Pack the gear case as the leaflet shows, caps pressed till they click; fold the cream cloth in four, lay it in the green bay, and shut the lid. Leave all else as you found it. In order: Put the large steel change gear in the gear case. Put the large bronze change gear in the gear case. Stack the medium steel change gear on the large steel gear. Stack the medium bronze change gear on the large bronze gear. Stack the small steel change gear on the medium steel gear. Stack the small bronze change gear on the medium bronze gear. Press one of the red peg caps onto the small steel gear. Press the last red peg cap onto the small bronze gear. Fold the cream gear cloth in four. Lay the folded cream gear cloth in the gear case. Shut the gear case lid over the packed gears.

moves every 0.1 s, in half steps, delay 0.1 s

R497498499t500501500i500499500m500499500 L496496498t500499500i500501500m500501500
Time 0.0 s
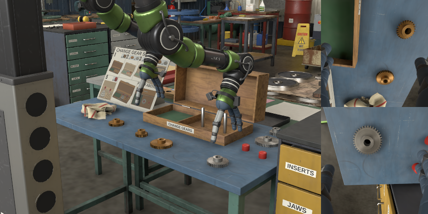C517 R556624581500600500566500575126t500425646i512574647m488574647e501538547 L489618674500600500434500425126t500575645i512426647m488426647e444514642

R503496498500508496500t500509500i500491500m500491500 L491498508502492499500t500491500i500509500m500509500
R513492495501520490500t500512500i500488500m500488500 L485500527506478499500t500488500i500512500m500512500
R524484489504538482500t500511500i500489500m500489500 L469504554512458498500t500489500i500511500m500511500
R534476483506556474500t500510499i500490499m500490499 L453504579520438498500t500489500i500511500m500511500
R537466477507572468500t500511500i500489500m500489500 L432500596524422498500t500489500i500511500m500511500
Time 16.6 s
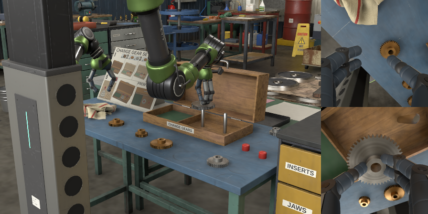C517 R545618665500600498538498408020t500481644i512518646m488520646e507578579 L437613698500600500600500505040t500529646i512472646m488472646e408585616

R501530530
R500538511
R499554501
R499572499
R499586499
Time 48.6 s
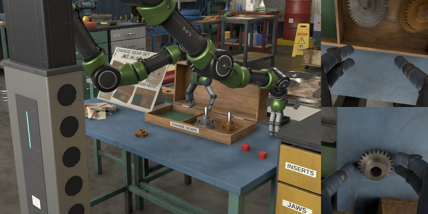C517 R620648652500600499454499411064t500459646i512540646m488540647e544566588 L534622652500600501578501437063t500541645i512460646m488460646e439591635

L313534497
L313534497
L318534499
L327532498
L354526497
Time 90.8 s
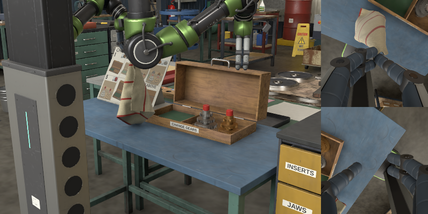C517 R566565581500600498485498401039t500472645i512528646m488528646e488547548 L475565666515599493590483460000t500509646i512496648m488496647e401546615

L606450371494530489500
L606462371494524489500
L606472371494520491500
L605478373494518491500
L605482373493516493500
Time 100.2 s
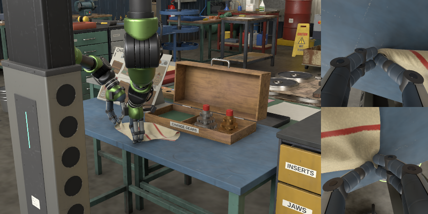C517 R477648632501600499540499408000t500491646i512505647m488507647e488547543 L453644680500600500591500459000t500508646i512496648m488496647e406547619

Rt500501500m500494500
Rt500504498i500495498m500498499
Rt500509496i500492496m500496497
Rt500513494i500489495m500494496
R502504493t500514494i500488495m500493497 L500496497
R509482489499498501500 L502476487499502501500
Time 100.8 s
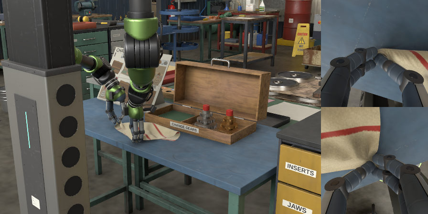C517 R477648632501600499540498408000t500492646i512505647m488501645e488547543 L453644680500600500591500459000t500508646i512496648m488496647e406547618

R520454483499496504500 L503452475496504501500
R531416478500494506500 L505422459493506501500
R541386474500492508500 L505398445493506501500
R546370470500490508500 L505384439491506503500
R549362467498490510500 L505376436490506501500
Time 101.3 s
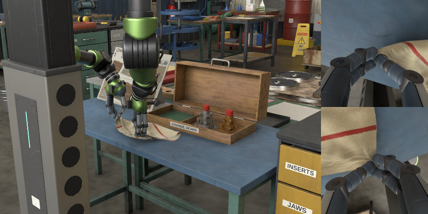C517 R481636629497600498543499410000t500493646i512506648m488500645e487546533 L454632675499600497590499456000t500508646i512496648m488496647e402546610

R549360467498490510500 L505376436490508501500
R547360465498490510500 L505376434489508503500
R542364457498490510500 L501378426489508503500
R532368441497490511500 L498380418489506503500
R518378424497494511500 L490386407489504503500
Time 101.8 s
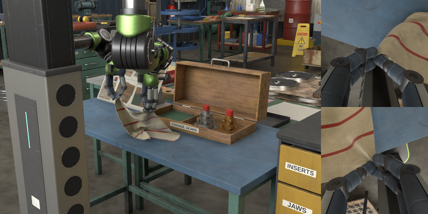C517 R490609622491600498549502413000t500493646i512506648m488500645e481544525 L455608662497600491588498452000t500508646i512496648m488496647e394543602

R504388407496496510500 L486392397489502503500
R492396394496498510500 L479398389489502503500
R485404387497498508500 L476404387489502503500
R479408384496498510500 L476408387489500503500
R479412387497498508500 L476412389490500501500
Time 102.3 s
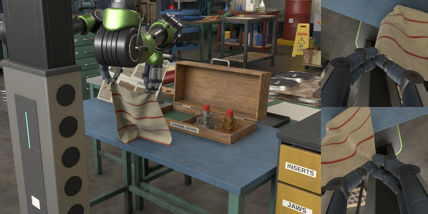C517 R491588604484599496551505414000t500493646i512506648m488500645e470538512 L452588642495599484587496451000t500508646i512496648m488496647e381538594

R482424404496500507500 L480426405491500503500
R485442425497500506500 L484442426493500501500
R492464455 L489464455
hold
hold
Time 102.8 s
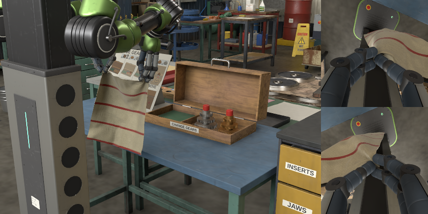C517 R487575588480598495551506414000t500493646i512506648m488500645e458532506 L449575626494598480587495451000t500508646i512496648m488496647e369533594

R501498499
R500500500499500501500
R500500500
hold
hold
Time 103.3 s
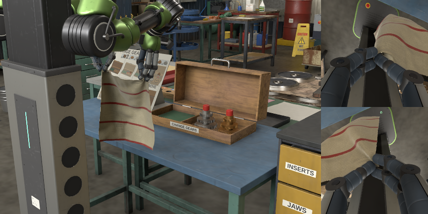C517 R487575587479598494551505414000t500493646i512506648m488500645e458532506 L449575625494598479587495451000t500508646i512496648m488496647e368532594

hold
hold
R501524501500500497500 L501524501503500500500
R503552500501500496500 L501552501504500499500
R503590500503500492500 L501590501507500499500
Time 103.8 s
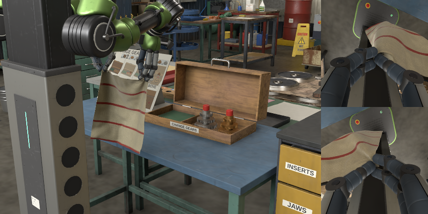C517 R487576587480598494551505414000t500493646i512506648m488500645e458532505 L449576625494598480587495451000t500508646i512496648m488496647e368532594

R501616499504500490500 L501614501510500496500
R501632499503500489500 L500632503511500497500
R501638499504500487500 L500638503513500496500
R503640500504500487500 L500642503513500496500
R506640503504500487500 L501640504513500496500
